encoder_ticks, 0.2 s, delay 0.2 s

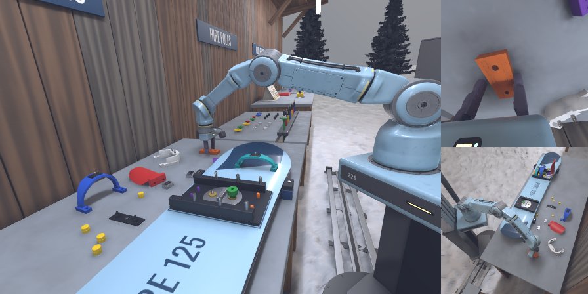R joints 39 68 -20 56 3 69 -36, 526 -501 18, 0 -1 -100, 66 75 -1, 50. Torso joints 568. Base. Camera 715 425 325, -25 -92 -30, -96 28 -7
2490,2825,1822,2681,2076,2829,1644,50,568,0,0,2048

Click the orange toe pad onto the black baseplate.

2490,2825,1822,2680,2076,2831,1643,32,568,0,0,2048
